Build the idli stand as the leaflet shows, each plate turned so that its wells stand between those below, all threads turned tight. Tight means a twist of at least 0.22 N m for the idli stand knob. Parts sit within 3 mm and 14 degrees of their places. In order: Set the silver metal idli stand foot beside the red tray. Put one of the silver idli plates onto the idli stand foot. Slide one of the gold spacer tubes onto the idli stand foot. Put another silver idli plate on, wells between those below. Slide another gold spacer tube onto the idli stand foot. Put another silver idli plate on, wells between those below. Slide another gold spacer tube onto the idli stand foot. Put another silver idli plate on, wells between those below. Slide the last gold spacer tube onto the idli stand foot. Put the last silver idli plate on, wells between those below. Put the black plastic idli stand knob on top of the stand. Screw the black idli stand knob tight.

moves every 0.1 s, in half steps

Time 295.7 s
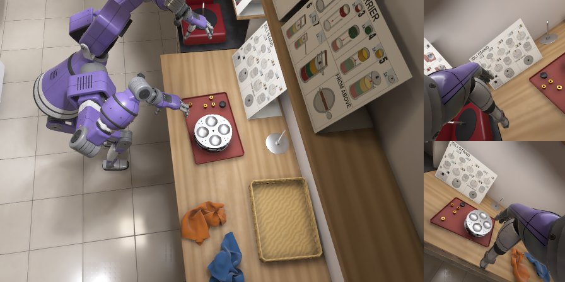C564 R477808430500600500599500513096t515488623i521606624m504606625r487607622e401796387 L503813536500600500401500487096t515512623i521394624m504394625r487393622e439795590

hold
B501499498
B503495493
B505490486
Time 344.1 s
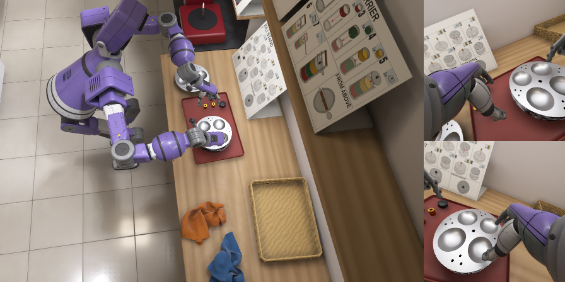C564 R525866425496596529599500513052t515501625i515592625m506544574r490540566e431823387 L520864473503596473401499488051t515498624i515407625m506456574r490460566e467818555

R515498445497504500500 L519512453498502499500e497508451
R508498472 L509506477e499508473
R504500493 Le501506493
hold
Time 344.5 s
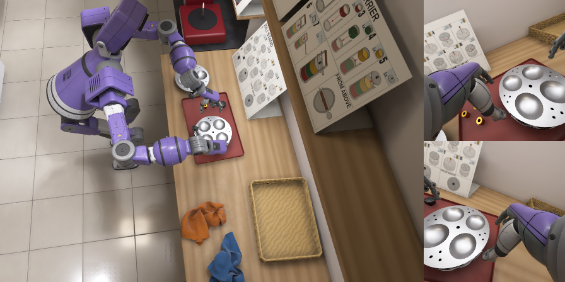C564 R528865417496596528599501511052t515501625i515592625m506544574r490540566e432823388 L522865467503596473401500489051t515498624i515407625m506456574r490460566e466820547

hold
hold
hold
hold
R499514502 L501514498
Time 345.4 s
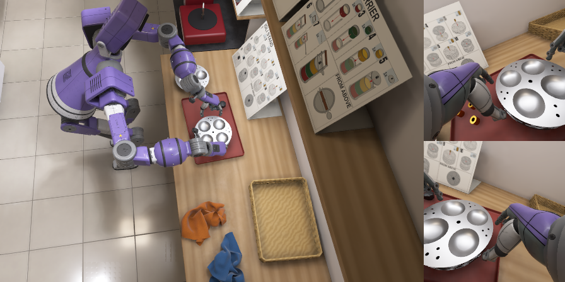C564 R527873418496596527599501511052t515501625i515592625m506544574r490540566e432824388 L522873466503596472401500489051t515498624i515407625m506456574r490460566e466824546

R498512512t500502500i500497500 L500510487t500497500i500503500
R498504512t500504500i500495500 L502504488t500495500i500505500
R499502510t500504500i500495500 L501502493i500505500
Rt501500500i500499500 L500500494t501498500i500501500
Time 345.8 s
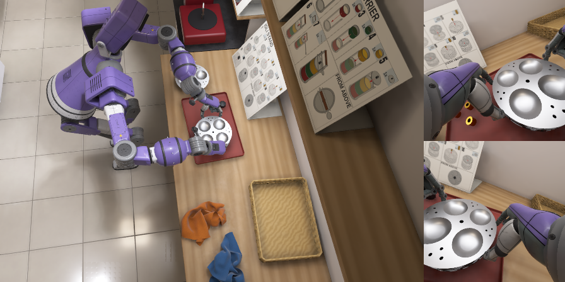C564 R527874420496596527599501511048t513503624i514589625m506544574r490540566e432824388 L523874464503596473401500489047t513496624i514410625m506456574r490460566e466825544

Lm500500499r500500499
Rm500500499r500500499
hold
R500496503 L498496499m500500499r500500499
R498482506 L497482503e500484506
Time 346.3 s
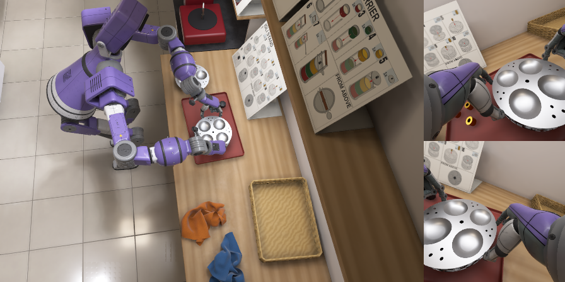C564 R527874421496596527599501511050t514502624i514590625m506544573r490540565e432824388 L523874464503596473401500489048t513496624i514409625m506456573r490460565e466825544

R496466515 L495464509e500472516
R490458536500496497500 L487458531500498500500
R485458561 L479460556500496500500
R480462583500494500500 L470462576500494500500
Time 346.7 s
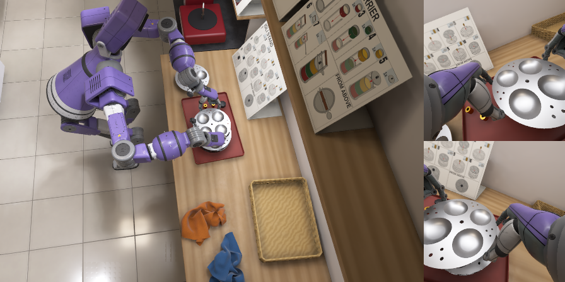C564 R525865430497596527599500513050t513502624i514590625m506544573r490540565e432823387 L519865473504596473401500487048t513496624i514409625m506456573r490460564e467820552

R474462596502494501500 L465462591500494500500e495470595
R473462597502494501500 L464464592500494500500e488472597
R473464597500492500500 L464464592500494500500e482474592
R473464600500492500500 L464462595500494503500
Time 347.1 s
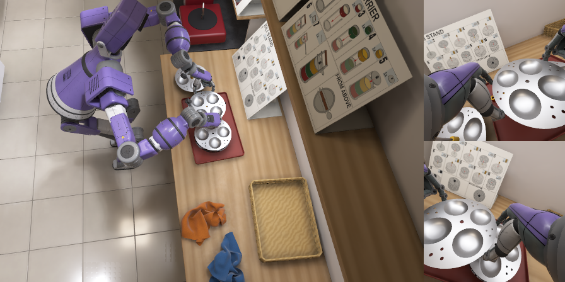C564 R519858450495596527598500518050t513502624i514590625m506544573r490540565e437828389 L512858493506596473402501482048t513496624i514409625m506456573r490460564e465814573

R474462599500494500500 L464462592500494503500
R474464599502494501500 L464464592502494501500
R474464601502492501500e573534546 L462464594500494500500e456478583
R473466603500492500500 L463466597500494500500
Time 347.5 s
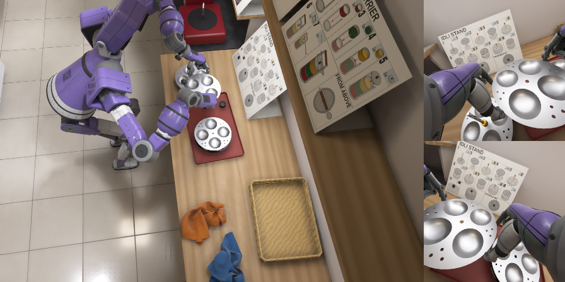C564 R514850471494596526598500522050t513501624i514590625m506544573r490540565e451837397 L504850513507596473403501477048t513496624i514409625m506456573r490460564e457810592

R472470602500492500500 L463470597502494501500
R473478603500492500500 L463476597502494501500
R472484605500492500500 L461484598500494503500e433500579
R472490602502494501500 L461492596499494502500e425502576
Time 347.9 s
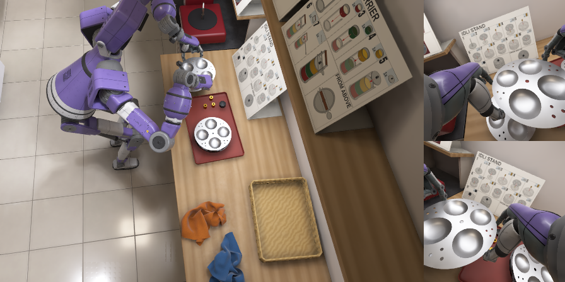C564 R508846493492596526596500527050t513501624i514590625m506544573r490540565e466840411 L496846535508596473404500473048t513496624i514409625m506456573r490460564e444810610

R473494597502494501500 L464496590500494500500
R480498577500494500500 L472498570502494501500
R486498554 L483498548
R492500528 L489498525
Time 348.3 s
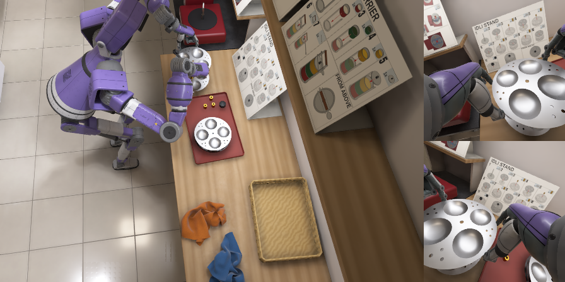C564 R504846507492596526595500530050t513501624i514590625m506544573r490540565e476841424 L491846549509596474405500469048t513496624i514409625m506456573r490460564e431812621

R497500510500498500500
hold
hold
hold
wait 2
